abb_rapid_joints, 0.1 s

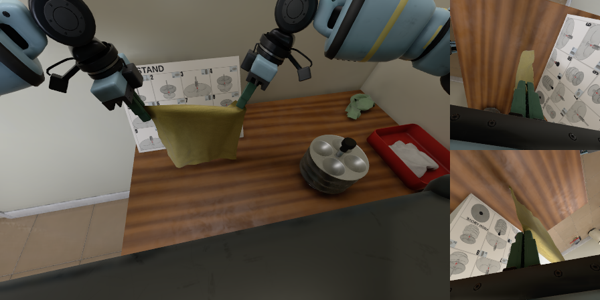R joints 120 41 -92 95 114 -74 -12, 512 -130 269, -3 43 -90, -90 39 21, 2. L joints 118 34 -86 95 102 -86 -28, 510 113 270, 1 -21 -98, 100 0 1, 2. Torso joints 456. Base. Camera 156 -14 562, 58 -12 -80, -20 -98 0
T_ROB_R: MoveAbsJ [120.0,41.4,-92.5,95.3,113.9,-73.6,-12.1], vmax, fine, tool0;
T_ROB_R: g_MoveTo 1.7;
T_ROB_L: MoveAbsJ [117.6,33.6,-86.2,94.7,101.9,-86.2,-28.0], vmax, fine, tool0;
T_ROB_L: g_MoveTo 1.8;
Set_torso [455.6];
Set_base [0.0,0.0,0.0];

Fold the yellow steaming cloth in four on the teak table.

T_ROB_R: MoveAbsJ [119.9,40.8,-94.5,96.6,112.9,-74.2,-10.1], vmax, fine, tool0;
T_ROB_R: g_MoveTo 0.0;
T_ROB_L: MoveAbsJ [116.1,34.7,-87.0,97.9,100.1,-84.7,-25.8], vmax, fine, tool0;
T_ROB_L: g_MoveTo 0.3;
Set_base [0.1,-0.2,0.0];
